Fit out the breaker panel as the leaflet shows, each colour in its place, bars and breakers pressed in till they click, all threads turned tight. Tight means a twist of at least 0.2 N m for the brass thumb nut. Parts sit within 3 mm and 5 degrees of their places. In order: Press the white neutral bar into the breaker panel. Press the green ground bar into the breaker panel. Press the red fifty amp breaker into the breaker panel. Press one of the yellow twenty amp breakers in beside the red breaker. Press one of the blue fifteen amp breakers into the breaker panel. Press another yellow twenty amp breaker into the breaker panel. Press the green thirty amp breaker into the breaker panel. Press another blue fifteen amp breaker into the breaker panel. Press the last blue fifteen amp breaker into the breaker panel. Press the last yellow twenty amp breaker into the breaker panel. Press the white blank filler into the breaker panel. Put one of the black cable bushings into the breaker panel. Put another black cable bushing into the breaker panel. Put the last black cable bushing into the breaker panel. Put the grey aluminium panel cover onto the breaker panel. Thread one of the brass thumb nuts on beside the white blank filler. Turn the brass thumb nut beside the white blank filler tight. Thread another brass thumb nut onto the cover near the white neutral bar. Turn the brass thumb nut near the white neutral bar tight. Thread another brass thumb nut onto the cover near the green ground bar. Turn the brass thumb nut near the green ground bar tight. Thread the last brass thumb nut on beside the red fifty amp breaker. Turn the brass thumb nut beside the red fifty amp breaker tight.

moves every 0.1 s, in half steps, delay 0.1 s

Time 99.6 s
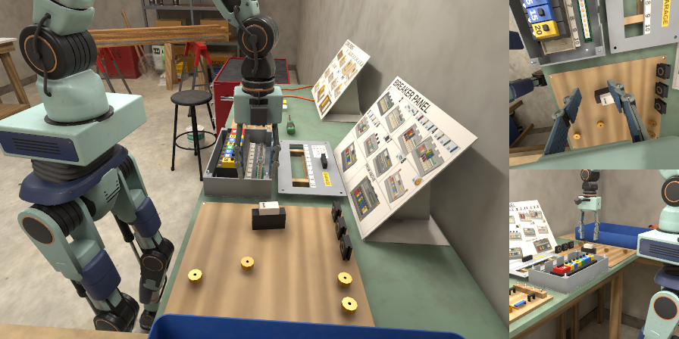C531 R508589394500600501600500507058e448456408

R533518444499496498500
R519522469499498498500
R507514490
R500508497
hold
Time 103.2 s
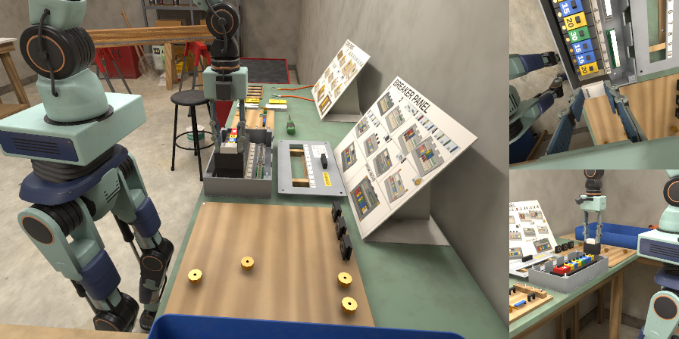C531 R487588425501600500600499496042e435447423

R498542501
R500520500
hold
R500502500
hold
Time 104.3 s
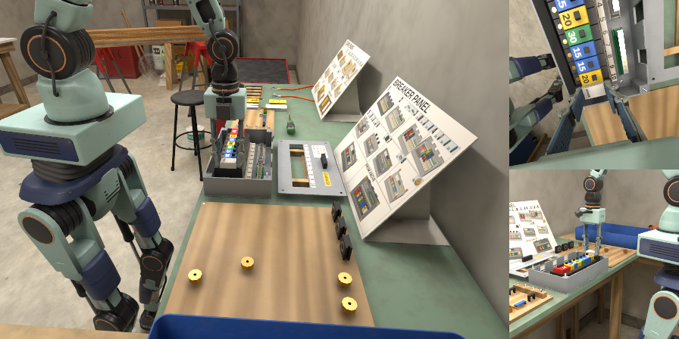C531 R487599426501600500600499496042e445452424

R500522500
R500524500
R500530500
hold
hold
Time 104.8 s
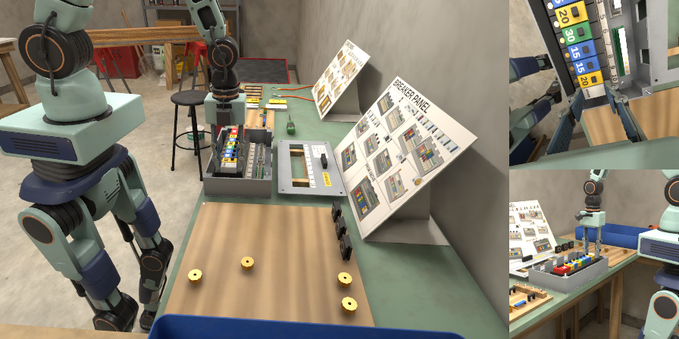C531 R487601426501600500600499496042e447453424

R500514500
R500500500
R498496501
hold
hold
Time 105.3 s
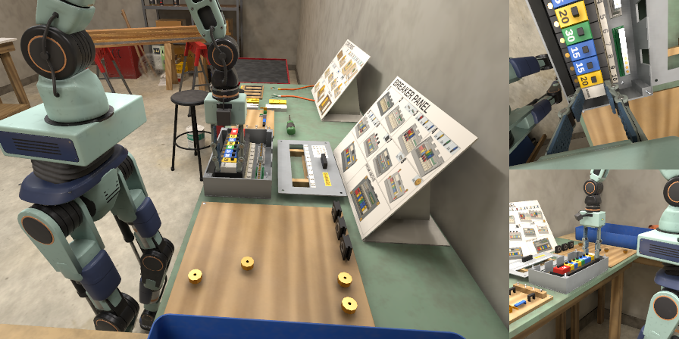C531 R487601426501600500600499496042e446453424

R500496500500502500511
hold
hold
hold
R501498502
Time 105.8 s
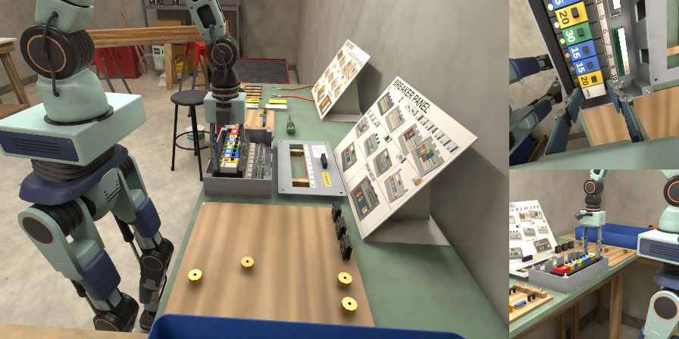C531 R487600426501600500600499495053e445453424

R501476502
R508452497500500500474
R533446484e471486481
R562456469
R588478458
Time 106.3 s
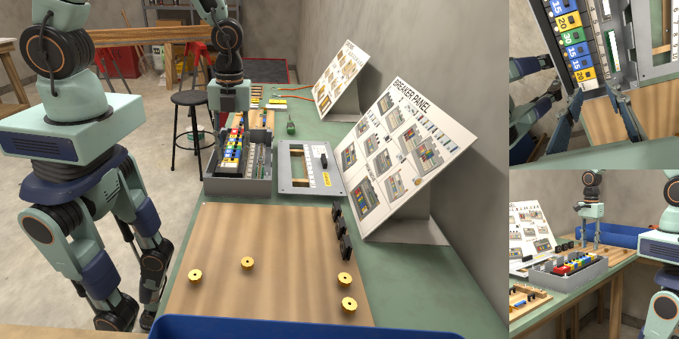C531 R494590423501600500600499495036e440450421

R600498454
R605510450
R605514450
R605516450
R603516452499498498500
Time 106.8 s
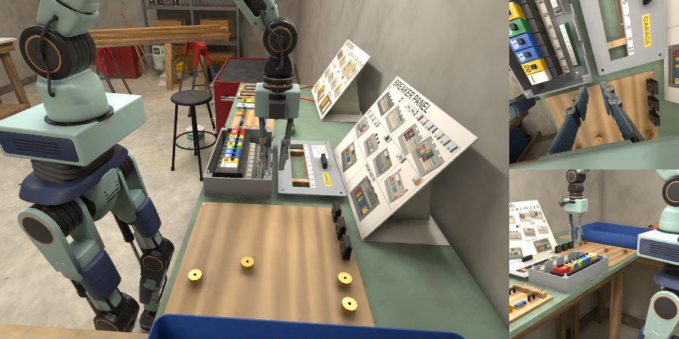C531 R522591410500600501600500495027e457462416

R605516450
R605516450
R600520454
R595522457
R569526469
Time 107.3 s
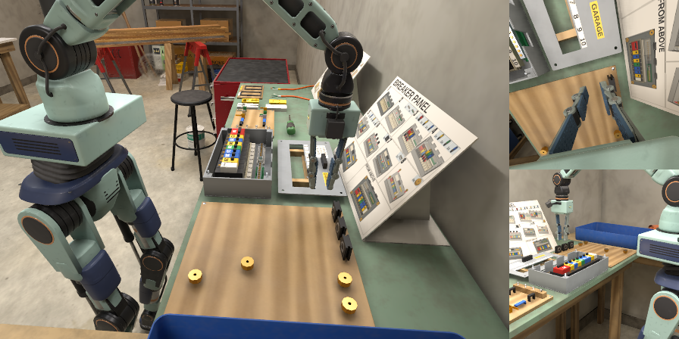C531 R549596397500600501600500496027e474482409

R543528481
R520522490
R508512497
hold
hold
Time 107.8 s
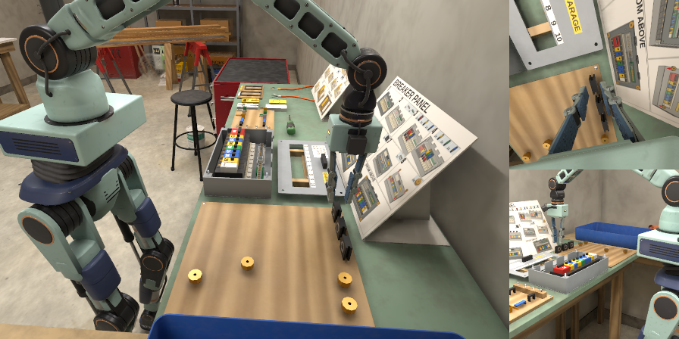C531 R554601394501600500600499496027e478489408

hold
R500514500
R498528501
R498534501
R501528502
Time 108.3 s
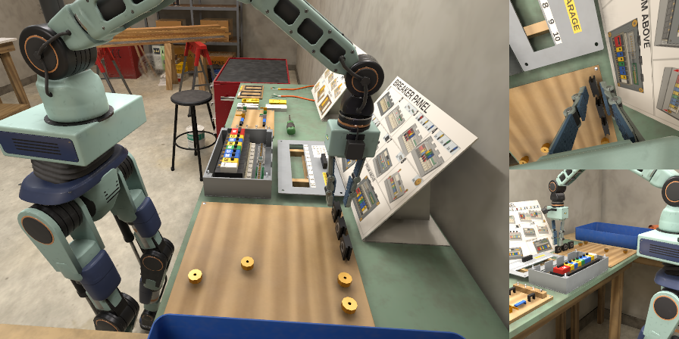C531 R554606394501600500600499496027e479491408

R500516500
hold
R500500500
R500500500502502499472
hold
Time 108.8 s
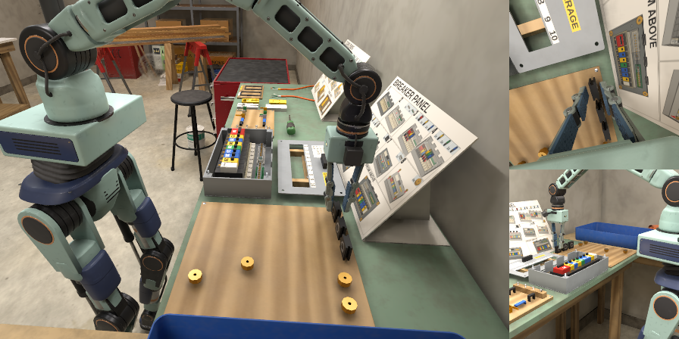C531 R554608395501600501600499495026e480492408

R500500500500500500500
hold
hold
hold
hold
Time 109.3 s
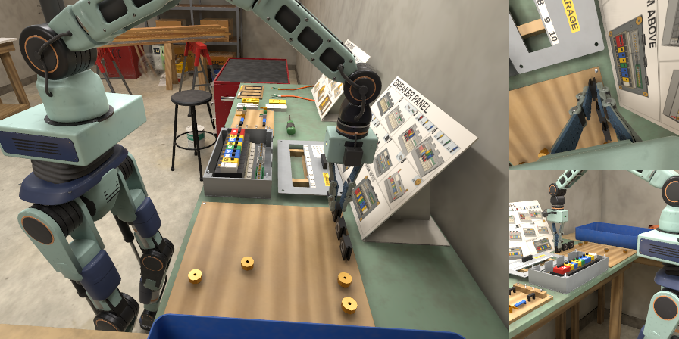C531 R554608394501600501600499495012e480493408

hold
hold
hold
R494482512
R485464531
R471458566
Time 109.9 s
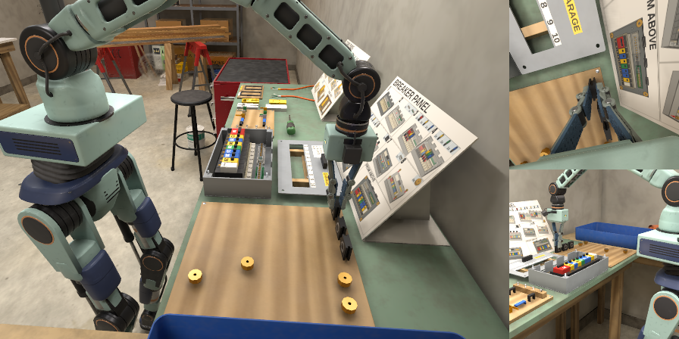C531 R553604397502600501600498495013e478488409

R457468594e471442541
R451474605
R447476611
R449478609
R448478612
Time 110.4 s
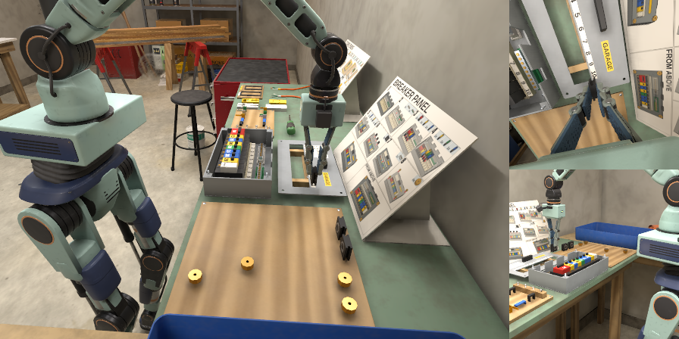C531 R540597425502600500600498495012e469474423

R449480609
R450480608
R450478611
R449478609
R450482608
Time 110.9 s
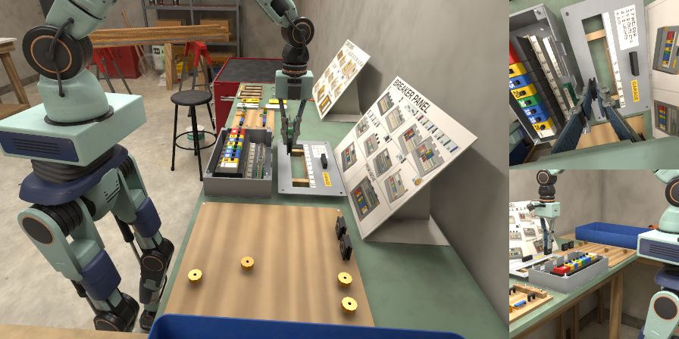C531 R526591455501600500600499495012e460466438

R451488605
R462500583
R475512553
R489516525
R499512508
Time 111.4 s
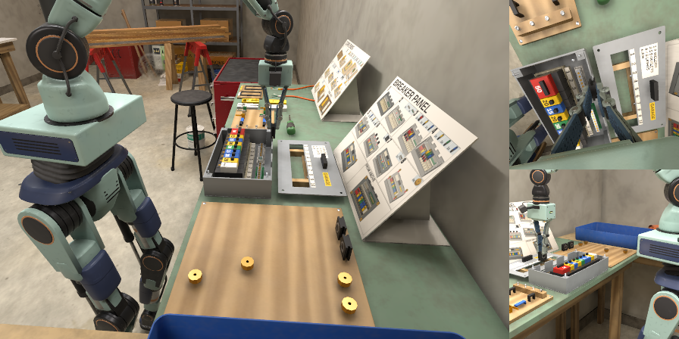C531 R518592474501600500600499495012e456465447

R502506499
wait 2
R500500500
hold
R500504500
R500508500
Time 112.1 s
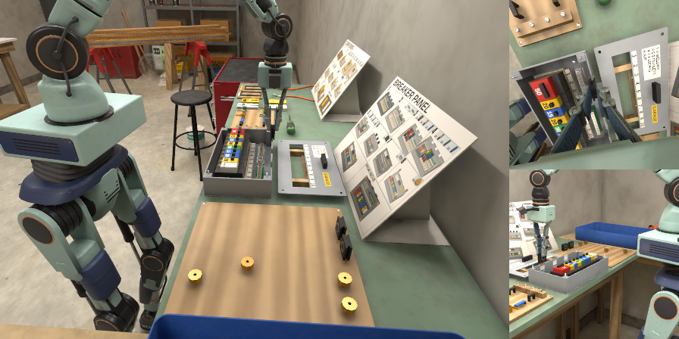C531 R518593474501600501600499495012e456465447

R500514500
R500522500
R500532500
R500536500
R500534500
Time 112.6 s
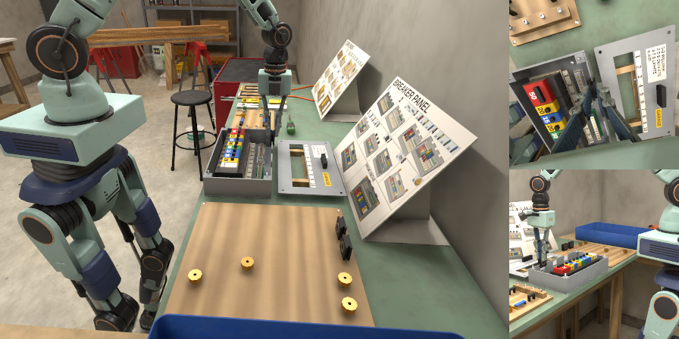C531 R518600474501600501600499495012e459469448

R500528500
R500520500e514510495
R500514500e510508493
R500508500e505504496
Re501504502
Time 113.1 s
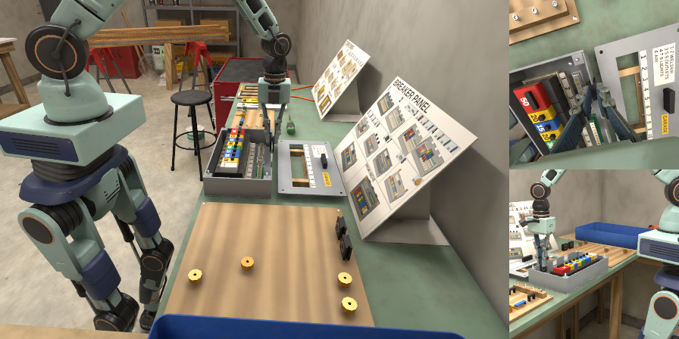C531 R518604474501600501600499495012e462471448

hold
hold
R500508500500500500510
hold
hold
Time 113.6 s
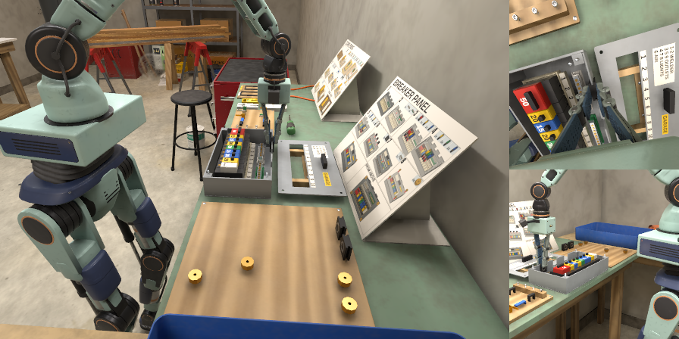C531 R518605474501600501600499495021e462471448

hold
R500494500
R502474499
R502452493500500500505
R512442466
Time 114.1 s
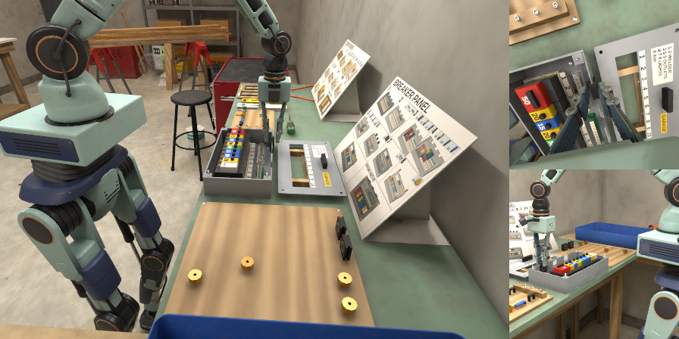C531 R518600474501600501600499495024e460468447

R524448435
R535470410
R542488398
R543500389
R541506390
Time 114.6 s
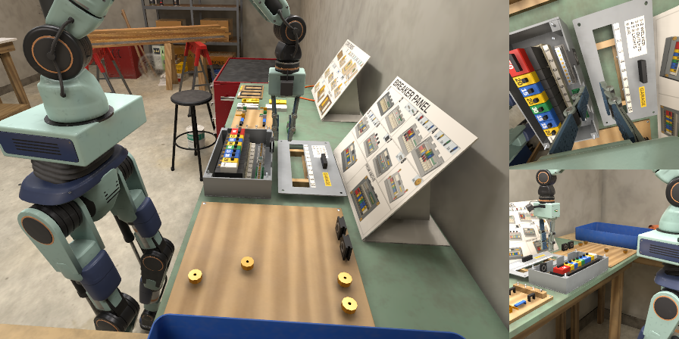C531 R527592450501600501600499495027e461466434

R542508392
R542506392
R541506390
R541506393
R542506392
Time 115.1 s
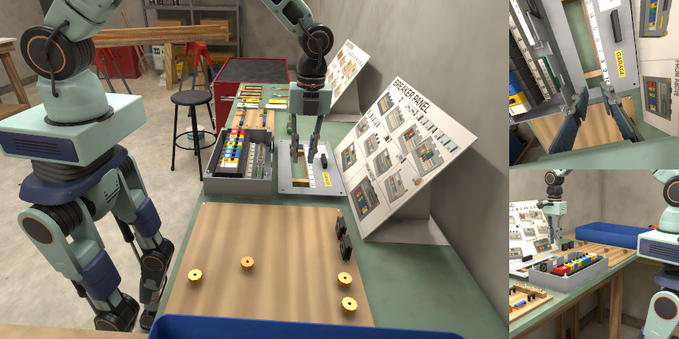C531 R538594420501600501600499495027e467471421

R544506391
R541508390
R541508390
R540510396
R538514403
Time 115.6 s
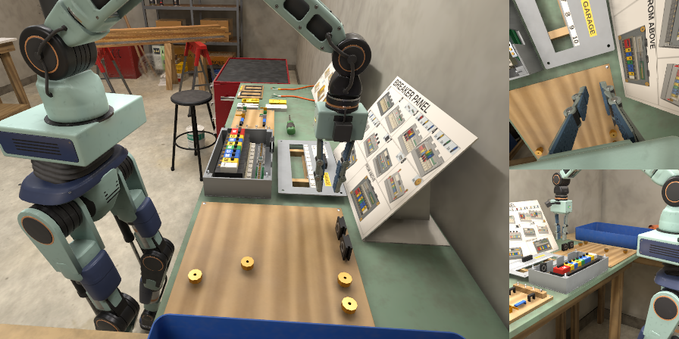C531 R549596391501600501600499495027e474483406

R528522427
R518526454
R509520481
R504512495
hold
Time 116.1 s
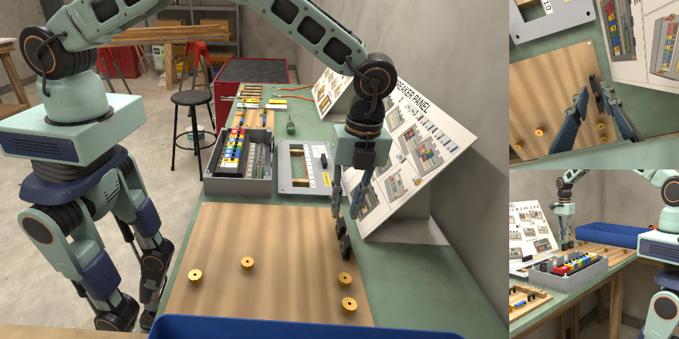C531 R554601380501600501600499495027e477492400

hold
hold
R498514501
R498528501e504512492
R501534502
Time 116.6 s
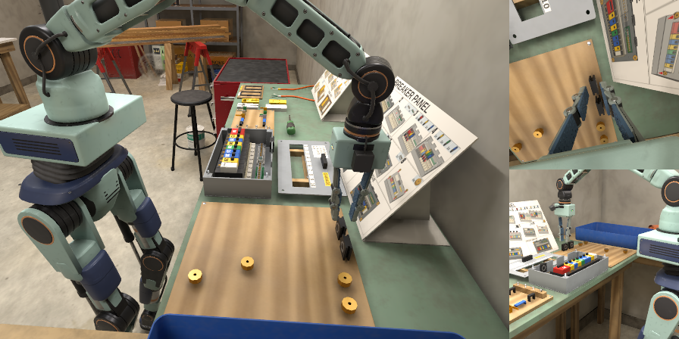C531 R554604380501600501600499495027e478493400

R502528499
R500518500
hold
hold
R500500500500500500473
hold
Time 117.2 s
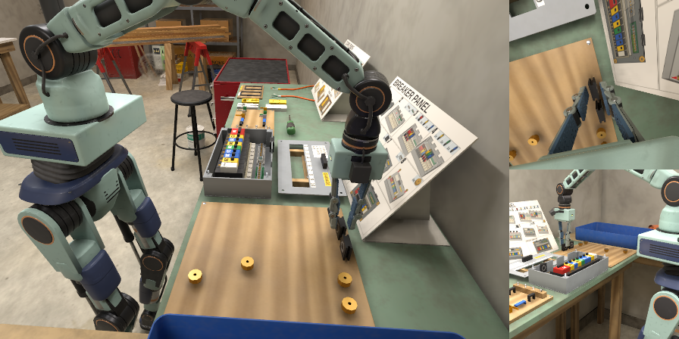C531 R554608380501600501600499495027e479495399

hold
hold
hold
hold
hold
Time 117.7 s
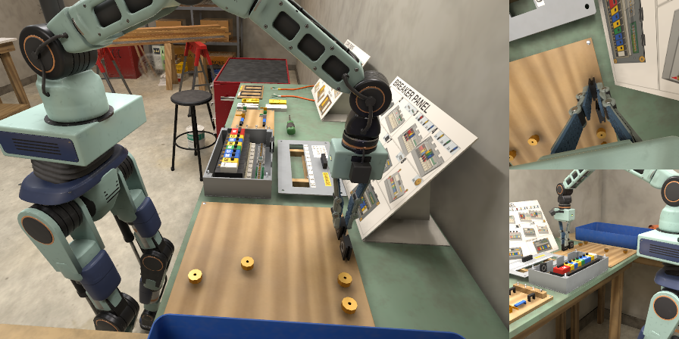C531 R554608380501600501600499495012e479495399

hold
hold
hold
R494482512
R484464529
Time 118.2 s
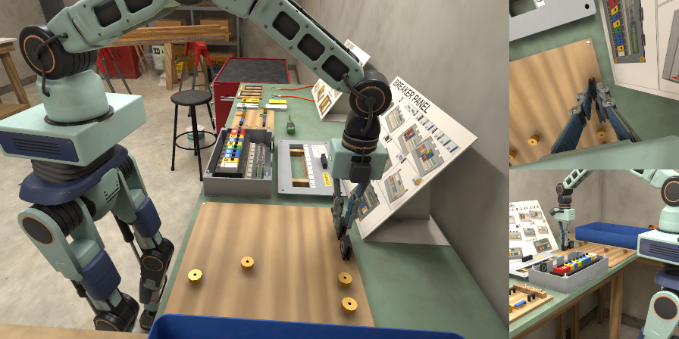C531 R553607381501600501600499495012e478494400

R469458560
R457468586
R452474600
R448476602
R448478605
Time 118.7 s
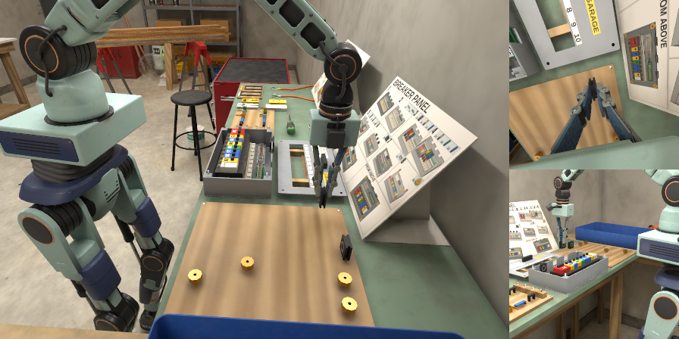C531 R542598403502600500600498495012e471476412

R448478602
R448478605
R448478602
R448478602
R448478602
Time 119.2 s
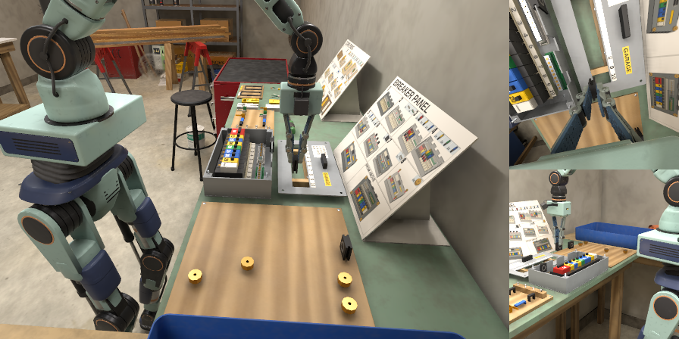C531 R528592431502600500600498495012e461465427

R448482602e467474539
R451488595500500503500e473482535
R464500573
R477514547
R489516523
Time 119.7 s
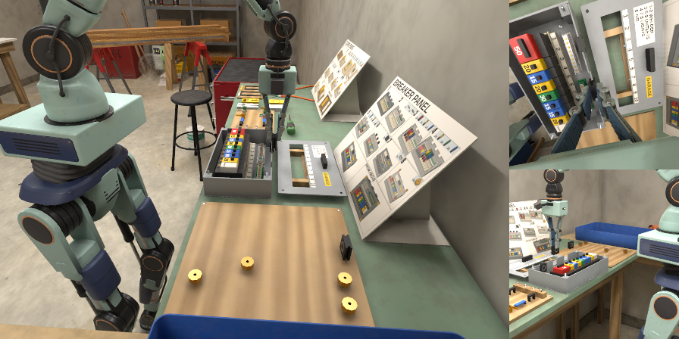C531 R517591453500600500600500495012e455461436

R498512507
R500506500
hold
hold
R500504500
R500508500
